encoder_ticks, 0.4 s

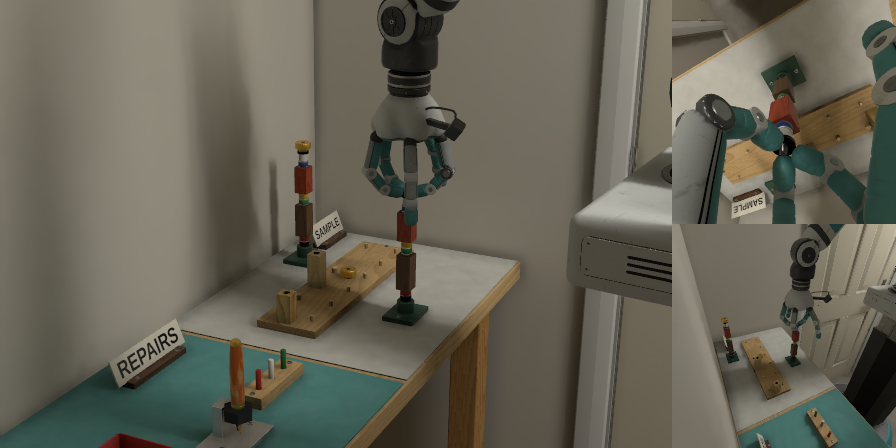R joints 8 22 119 0 40 -23, 512 -62 187, 0 0 -100, 96 26 0, 13, tips 0 -15 132, 90 -29 145, 8 12 133, -8 11 133, -89 -29 145. Torso joints 825. Camera -236 1257 683, 52 -79 -34, -84 -55 0
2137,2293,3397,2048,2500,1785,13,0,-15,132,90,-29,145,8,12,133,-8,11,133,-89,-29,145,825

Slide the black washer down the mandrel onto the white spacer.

2137,2294,3397,2048,2499,1785,69,0,-50,150,87,-28,146,31,43,151,-31,42,151,-87,-29,146,824
